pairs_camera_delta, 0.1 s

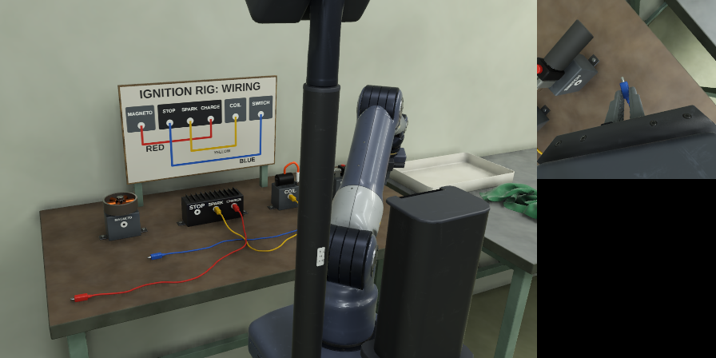R 364 4 1627, -2 74 67, 100 3 -1, 12. Base. Camera 688, 2 -93 -37

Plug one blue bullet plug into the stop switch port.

position x=-11 y=+0 z=+6 rotation rx=+0.1 ry=-7.9 rz=-3.1 grip=-12 | base forward=+0 left=+0 turn_left=+0.0
